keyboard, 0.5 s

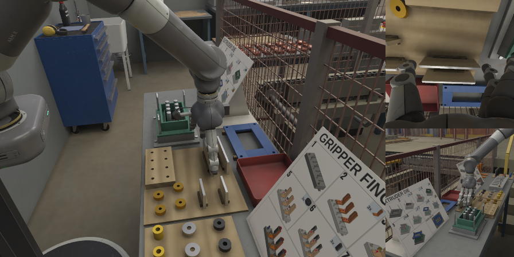R 29 502 687, 0 100 2, -15 -2 99, 152, tips 0 -93 176, 30 124 157, 0 90 178, -30 125 157. Base. Camera 1427, -2 53 85, 100 4 0

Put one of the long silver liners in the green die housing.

> x14 thumb 0 10 1 middle 0 -12 2 ring 0 -1 1
